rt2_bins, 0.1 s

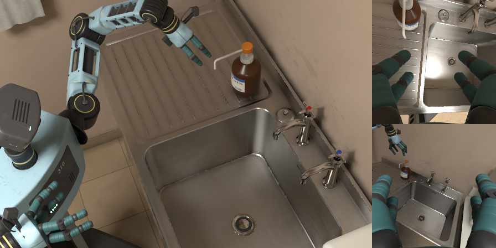R 296 -113 1394, 41 91 -7, 88 -38 28, 112, tips 19 -66 131, 19 66 131, -19 66 131, -19 -66 131. L 321 537 1250, 45 23 -86, 75 -63 22, 65, tips 19 41 131, 19 -40 131, -19 -40 131, -19 40 131. Camera 812 -456 2416, -29 51 -81, 91 40 -7

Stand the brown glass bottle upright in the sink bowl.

0 128 128 128 128 128 128 0 128 128 128 128 128 128 128 128 128 128 128 128 135 144 122 129 132 130 104 128 128 128 128 128 128 128 128 128 128 128 128
